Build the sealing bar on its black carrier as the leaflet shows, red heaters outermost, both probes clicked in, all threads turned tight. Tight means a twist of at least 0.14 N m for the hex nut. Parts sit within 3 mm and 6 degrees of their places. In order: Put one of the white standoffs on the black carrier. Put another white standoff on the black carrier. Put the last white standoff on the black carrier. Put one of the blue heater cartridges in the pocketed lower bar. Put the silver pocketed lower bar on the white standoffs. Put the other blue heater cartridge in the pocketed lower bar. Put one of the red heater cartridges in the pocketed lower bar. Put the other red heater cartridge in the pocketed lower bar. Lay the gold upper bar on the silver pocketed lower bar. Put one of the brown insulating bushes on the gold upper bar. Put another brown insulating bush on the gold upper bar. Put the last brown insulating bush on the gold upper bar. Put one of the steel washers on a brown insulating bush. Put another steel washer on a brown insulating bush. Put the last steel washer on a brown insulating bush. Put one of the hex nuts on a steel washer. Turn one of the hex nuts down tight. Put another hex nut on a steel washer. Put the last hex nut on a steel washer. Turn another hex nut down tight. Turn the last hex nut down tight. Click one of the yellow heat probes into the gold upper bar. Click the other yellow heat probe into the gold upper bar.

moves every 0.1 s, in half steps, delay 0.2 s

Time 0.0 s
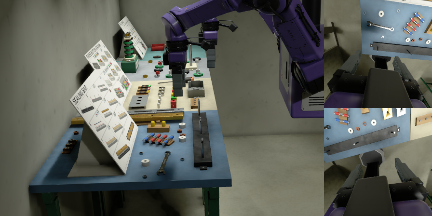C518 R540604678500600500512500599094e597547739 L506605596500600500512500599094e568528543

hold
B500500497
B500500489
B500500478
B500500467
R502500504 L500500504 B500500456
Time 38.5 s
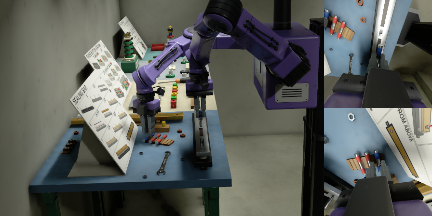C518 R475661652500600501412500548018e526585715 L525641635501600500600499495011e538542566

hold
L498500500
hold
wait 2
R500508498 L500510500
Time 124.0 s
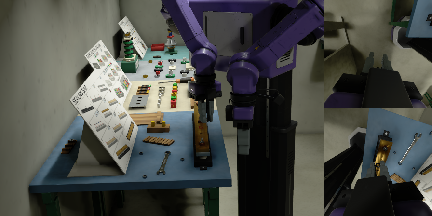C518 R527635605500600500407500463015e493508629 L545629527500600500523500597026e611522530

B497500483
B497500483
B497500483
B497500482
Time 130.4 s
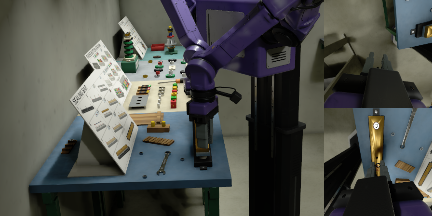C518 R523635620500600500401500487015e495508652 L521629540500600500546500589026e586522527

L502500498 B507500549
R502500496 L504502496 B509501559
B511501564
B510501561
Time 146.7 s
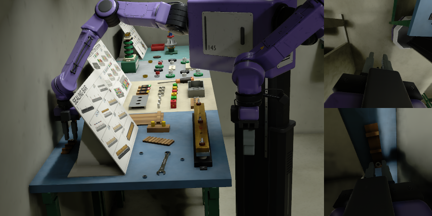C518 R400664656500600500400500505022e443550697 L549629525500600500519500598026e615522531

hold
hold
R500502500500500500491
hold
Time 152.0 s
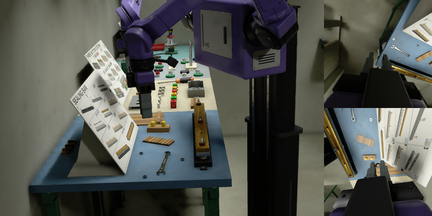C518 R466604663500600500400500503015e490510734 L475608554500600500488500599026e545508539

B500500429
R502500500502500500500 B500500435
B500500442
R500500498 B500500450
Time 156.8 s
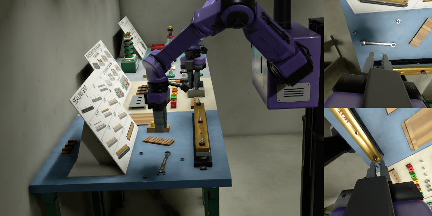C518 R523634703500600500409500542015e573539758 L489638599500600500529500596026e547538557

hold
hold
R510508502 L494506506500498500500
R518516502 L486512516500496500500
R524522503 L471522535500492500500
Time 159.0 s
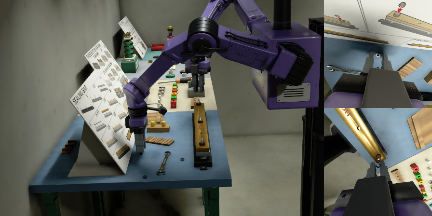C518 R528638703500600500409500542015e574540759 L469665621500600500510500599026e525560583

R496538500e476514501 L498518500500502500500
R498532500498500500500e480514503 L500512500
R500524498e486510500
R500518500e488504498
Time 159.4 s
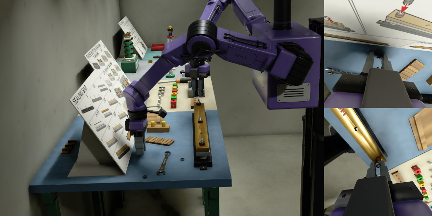C518 R527643703500600501409500542015e570541758 L469668621500600500512500599026e525562583

R502518500e488504496
R500518500e488504498
R500518500e488504496
Re492504498
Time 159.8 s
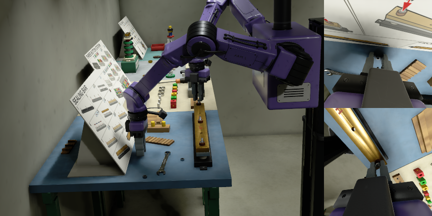C518 R527648703500600500409500542015e567543758 L469668621500600500512500599026e524563583

hold
hold
hold
R500500500500500500507 L500500500500502500483
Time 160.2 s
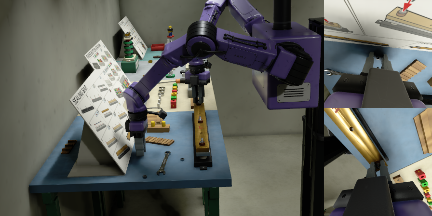C518 R527650703500600500409500542015e566543757 L469668621500600500512500599026e524563583

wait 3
L500500500500500500496
hold
hold
R500490500 L500488500
R500478498500500500504 L500472500
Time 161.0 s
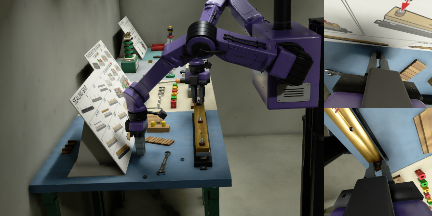C518 R527650703500600500409500542022e566543757 L469669621500600500513500599012e524563583

R494466498 L502446500
R488458496500498500500 L508426504500498500500
R478462497500492500500 L526422513500494500500e528446489
R470468495500484500500 L549434525500492500500
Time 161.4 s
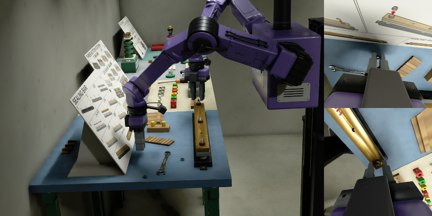C518 R526644703500600500409500542026e569542758 L469660621500600500512500599012e527557582

R450474493500476500500 L573452536500488500500
R432474490500470500500 L591464546500484498500
R426478488500468500500e456514485 L601472551500482498500
R432480490500470500500e460514487 L603476551500482498500
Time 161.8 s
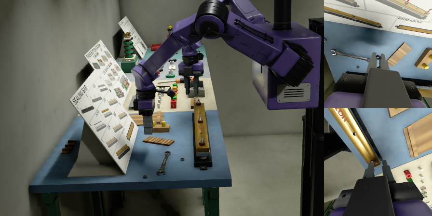C518 R519639702500600500405500531026e568542757 L479650626499600500506500600012e532548582

R448486491500478502500e472512491 L603476553500482498500
R466490495500486502500 L605474553500482498500
L605474551500482498500e553456533
L603474551500482498500e553460531
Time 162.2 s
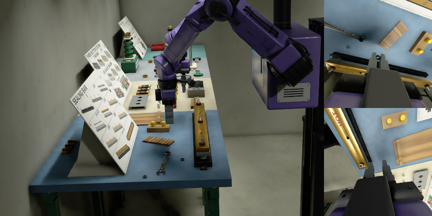C518 R507636700501600500401501514026e560544754 L499645636499600500494500600012e541537588

R500500500 L597478548500484498500e551466529
L585480542500486498500e547472527
L565486532500488498500e535480519
L543490521
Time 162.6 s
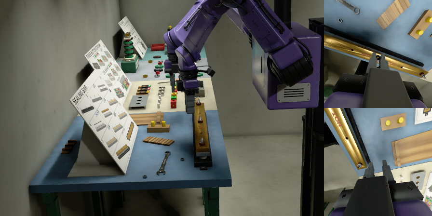C518 R506635700500600500401500512026e559544754 L520639647499600500482500598012e554527596

L520496511
L508498504500498500500
hold
L500500500
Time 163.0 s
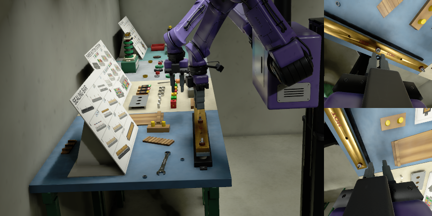C518 R506635700500600500401500512026e559544754 L525638650500600500479500598012e557526598

hold
L498506500
L498516500
L500526500502500500500
L500534500
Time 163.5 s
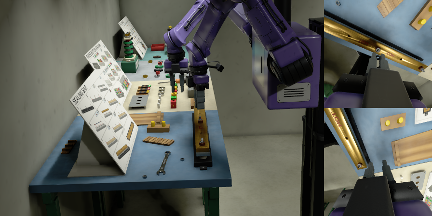C518 R506635700500600500401500512026e559544754 L525638650500600499478500598012e557526598

L500534500
L500528500
L500520500
L500516500
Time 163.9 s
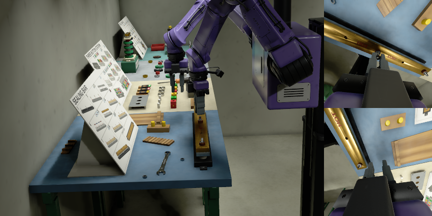C518 R506635700500600500401500512026e559544754 L525644650500600500478500598012e555528601

L500512500
hold
hold
L500502500500546500500
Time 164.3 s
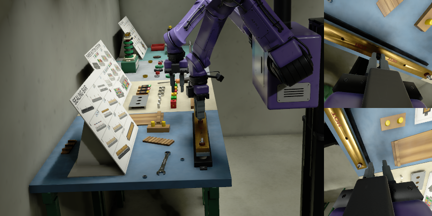C518 R506635700500600500401500512026e559544754 L525648650500600500478500598012e553529603

L500502500500592500500e461518459
L500502500500620500500
L500502500500622498500
L500502500500624498500
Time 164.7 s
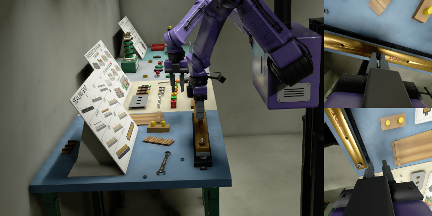C518 R506635700500600500401500512026e559544754 L525648650499600500506500600012e551530600

L500502500500624498500e449542447
L500502500500624500500
L500502500500624500500e455550451
L500502500500624500500
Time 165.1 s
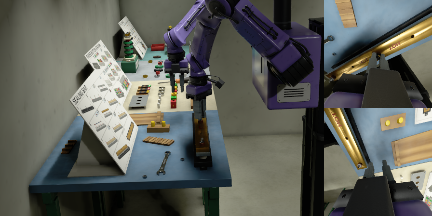C518 R506635700500600500401500512026e559544754 L525648650500600500577500564012e542536590

L500502500500624500500
L500502500500624500500e465552463
L500502500500624500500
L500502500500622498500e471556467
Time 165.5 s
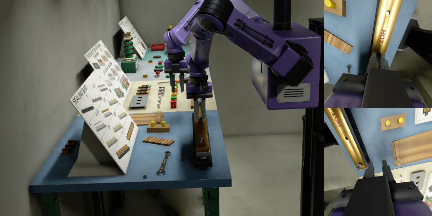C518 R506635700500600500401500512026e559544754 L525648650500600500597500477012e533548580

R500500500 L500502500500622498500
L500502500500622500500
L500502500502624500500e479554475
L500502500502624500500
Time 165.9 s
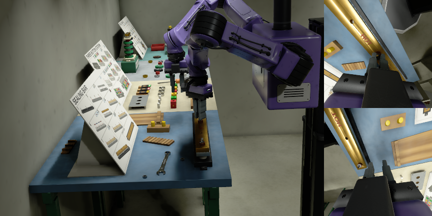C518 R506635700500600500401500512026e559545754 L525648650500600499559499419012e529555575

L500502500500624500500e483554478
L500502500500622500500
L500502500500614500500e490550484
L500502500500578500500
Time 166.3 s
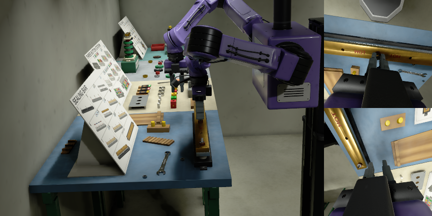C518 R506635700500600500401500512026e559544754 L525648650500600500470499405012e525567570

hold
hold
hold
L500502500500500498510
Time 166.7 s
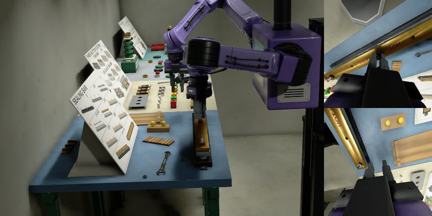C518 R506635700500600500401500512026e559545754 L525648650499600500432499427012e524571569

L500502500500500498508
hold
hold
L500500500500492500500
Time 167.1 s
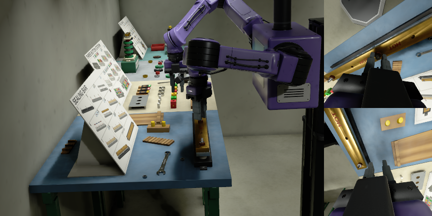C518 R506635700500600500401500512026e559545754 L525648650500600500432500427020e524571569

L500500500500456500500
L500500500500418500500e506468510
L500498500500394502500
L502498500500386500500e510458516
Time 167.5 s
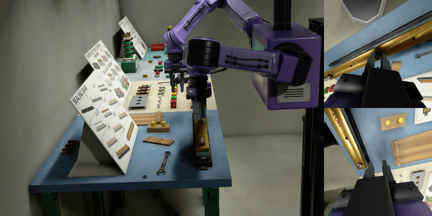C518 R506635700500600500401500512026e559545754 L525649650500600500439500421020e524570569

L500498500500386500500
L500500500500386500500e515458520
L500500500500386500500
L500500500500386500500e519454522
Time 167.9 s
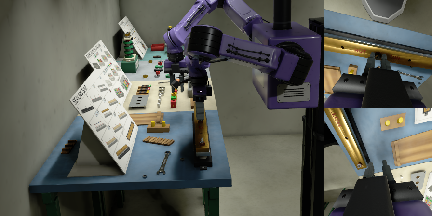C518 R506635700500600500401500512026e559544754 L525648650500600500517500401020e527559573

L500498500500386500500
L500498500500386500500e521456527
L500500500500386500500
L502500500500386500500e525458531
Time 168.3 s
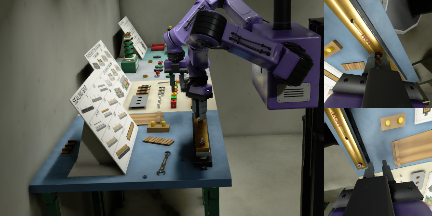C518 R506635700500600500401500512026e559544754 L525648650500600500574500433020e530553576

L500500500500386500500
L500498500500386500500
L500498500500386500500e535460537
L500500500500386500500
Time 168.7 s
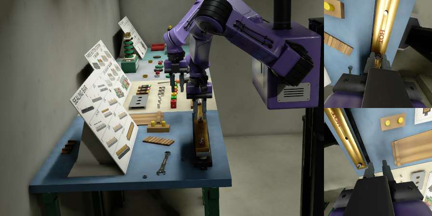C518 R506635700500600500401500512026e559544754 L525648650500600500600500503020e535544583

L500500500500388498500
L500500500500388500500
L500500500500386500500e541468545
L500500500500386500500
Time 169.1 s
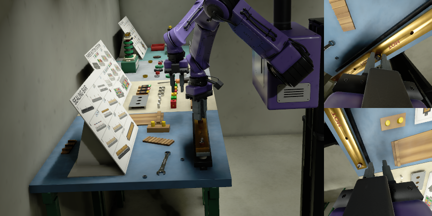C518 R506635700500600500401500512026e559545754 L525648650500600500563500578020e544535593

L500498500502386500500
L500500498500394500500
L500500498500430500500
L500500500500468500500
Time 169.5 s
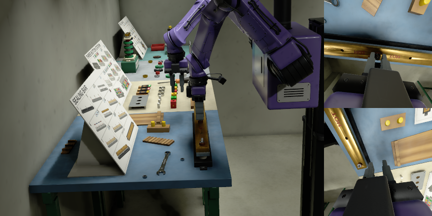C518 R506635700500600500401500512026e559544754 L525648650500600500492500600020e552530602

hold
hold
hold
L500500500500502500488
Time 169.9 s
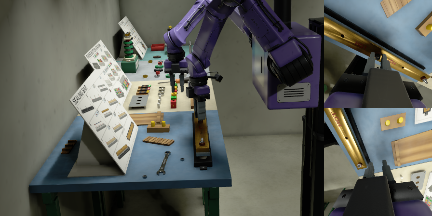C518 R506635700500600500401500512026e559544754 L525648650500600500469500595020e554529604

hold
hold
hold
L500500500500524500500e488504484
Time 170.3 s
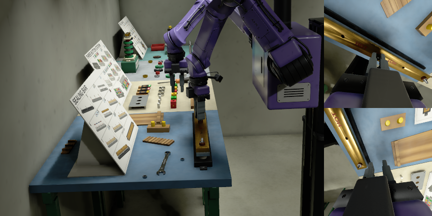C518 R506635700500600500401500512026e559544754 L525648650500600500470500595012e554529604

L500500500500564500500
L500500500500598500500
L500500500500614500500
L500500500500616498500e451530447
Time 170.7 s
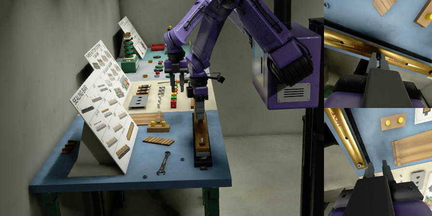C518 R506635700500600500401500512026e559545754 L525648650500600500496500600012e552530601

L500500500500616498500
L500500500500616498500
L500500500500616500500e457540451
L500500500500616500500
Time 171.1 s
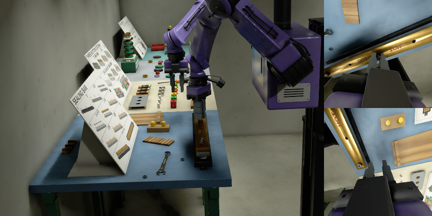C518 R506635700500600500401500512026e559545754 L525649650500600500574500567012e541537590

L500500500502614500500
L500500500500614498500e465546459
L500500500500616500500
L500500500500616500500
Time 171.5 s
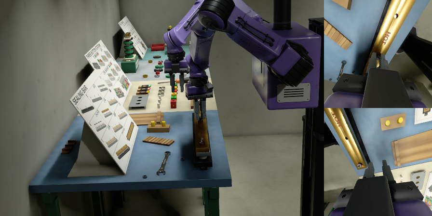C518 R506635700500600500401500512026e559545754 L525649650500600500600500506012e536543584

L500500500500616500500e473550467
L500500500500616500500
L500500500500616500500
L500500500500616500500e481548476
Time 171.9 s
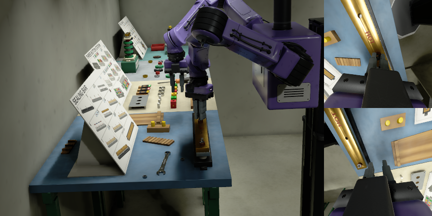C518 R506635700500600500401500512026e559545754 L525649650500600499576500434012e530552577

L500500500500616500500
L500500500500616498500
L500500500500616498500e487544480
L500500500500616500500
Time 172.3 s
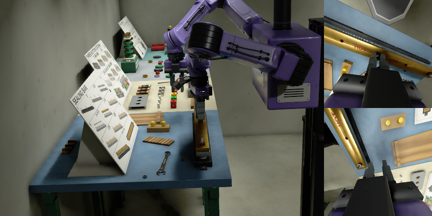C518 R506635700500600500401500512026e559545754 L525649650500600499498499400012e526563572

L498500502502616500500e490548482
L500500502502616500500
L500500502502616500500e492550488
L500500502500616500500
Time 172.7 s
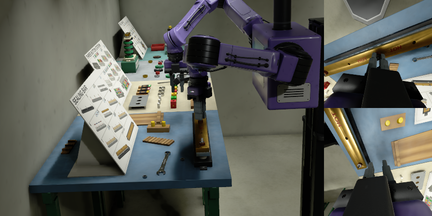C518 R506635700500600500401500512026e559545754 L525649649500600499436499423012e524569569

L500500502500616500500e496544488
L500500502500594500500
L500498502500552500500
hold
